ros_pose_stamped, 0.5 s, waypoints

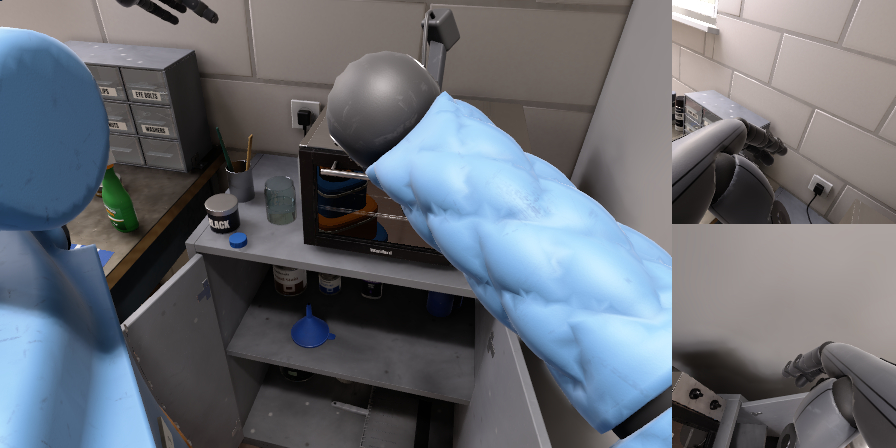R 474 -66 1305, 41 63 -66, 58 -74 -34, 96, tips 17 -13 122, 29 106 124, 6 107 125, -18 107 121. L 373 461 1411, 79 9 -60, 8 -100 -4, 96, tips 17 10 123, 29 -103 124, 6 -103 125, -18 -103 121. Camera 154 -334 1574, 41 69 -60, 86 -52 0
right_pose: {position: {x: 0.4744, y: -0.0656, z: 1.3046}, orientation: {x: -0.880, y: -0.233, z: -0.307, w: 0.276}}
right_gripper: {position: 0.0960}
right_thumb: {thumb_x: 0.0168, thumb_y: -0.0127, thumb_z: 0.1219}
right_index: {index_x: 0.0291, index_y: 0.1059, index_z: 0.1235}
right_middle: {middle_x: 0.0056, middle_y: 0.1070, middle_z: 0.1246}
right_ring: {ring_x: -0.0180, ring_y: 0.1068, ring_z: 0.1211}
left_pose: {position: {x: 0.3730, y: 0.4611, z: 1.4115}, orientation: {x: -0.895, y: -0.029, z: -0.444, w: 0.034}}
left_gripper: {position: 0.0960}
left_thumb: {thumb_x: 0.0170, thumb_y: 0.0096, thumb_z: 0.1228}
left_index: {index_x: 0.0287, index_y: -0.1025, index_z: 0.1245}
left_middle: {middle_x: 0.0056, middle_y: -0.1032, middle_z: 0.1246}
left_ring: {ring_x: -0.0176, ring_y: -0.1028, ring_z: 0.1211}

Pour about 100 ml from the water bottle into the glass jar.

right_pose: {position: {x: 0.4749, y: -0.0651, z: 1.3045}, orientation: {x: -0.880, y: -0.234, z: -0.308, w: 0.276}}
left_pose: {position: {x: 0.4255, y: 0.4946, z: 1.3395}, orientation: {x: -0.889, y: 0.000, z: -0.457, w: 0.019}}
left_gripper: {position: 0.0797}
left_thumb: {thumb_x: 0.0171, thumb_y: 0.0034, thumb_z: 0.1236}
left_index: {index_x: 0.0282, index_y: -0.0963, index_z: 0.1248}
left_middle: {middle_x: 0.0056, middle_y: -0.0967, middle_z: 0.1245}
left_ring: {ring_x: -0.0175, ring_y: -0.0968, ring_z: 0.1210}
